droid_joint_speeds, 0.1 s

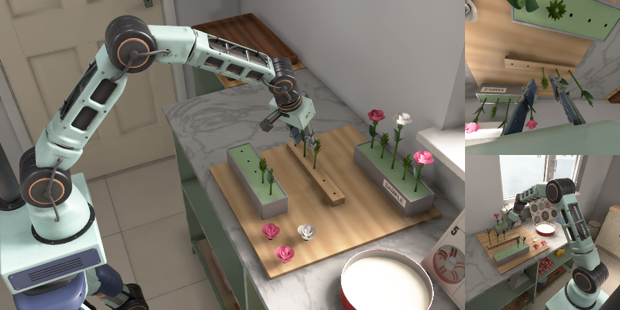R joints 2 37 -2 84 20 41 -43, 688 19 186, 35 18 -92, -45 90 1, 36. Torso joints 398. Base. Camera 157 -936 1042, 25 73 -64, 93 -36 -6

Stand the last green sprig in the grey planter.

[0.09, 0.35, 0.18, -0.54, -0.03, 0.21, -0.37, 0.74, 0.000, 0.000, 0.000, 0.00]
